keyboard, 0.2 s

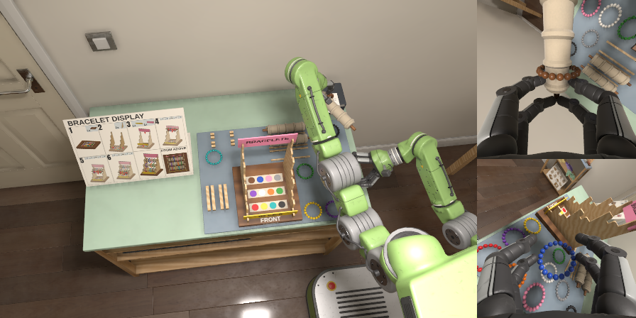R 401 1297 534, -82 54 -19, -54 -64 55, 59, tips 19 -38 147, 18 38 147, -18 40 147, -18 -40 147. L 290 1162 782, 40 87 30, -70 50 -52, 30, tips 19 23 145, 18 -23 146, -18 -8 141, -18 9 142. Base. Camera 1474, 1 91 42, 100 -1 0

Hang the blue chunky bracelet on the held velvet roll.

R> d12 r39 w13 i11 e1 j10 ring 0 1 0 L> x15
